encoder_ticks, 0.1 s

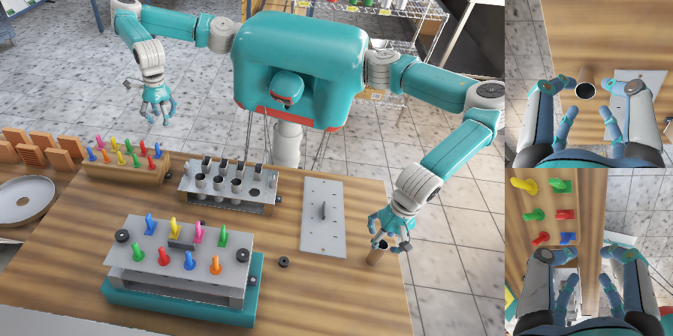R joints 74 88 -63 124 102 -88 -93, 369 -342 185, 0 0 -100, -84 54 0, 46, tips 0 -30 123, 30 0 123, 0 30 123, -30 0 123. L joints 88 74 -94 91 -77 73 0, 498 389 115, 0 -1 -100, 85 -53 0, 50, tips 0 31 123, 32 0 123, 0 -32 123, -31 0 123. Torso joints 412. Camera 1059 209 810, -67 -23 -70, -36 93 5
2895,3049,1334,3464,3204,1044,987,46,0,-30,123,30,0,123,0,30,123,-30,0,123,3049,2889,984,3080,1170,2884,2042,50,0,31,123,32,0,123,0,-32,123,-31,0,123,412

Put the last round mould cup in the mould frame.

2895,3049,1334,3464,3204,1044,987,46,0,-30,123,30,0,123,0,30,123,-30,0,123,3049,2888,983,3083,1169,2883,2046,50,0,31,123,31,0,123,0,-31,123,-31,0,123,412
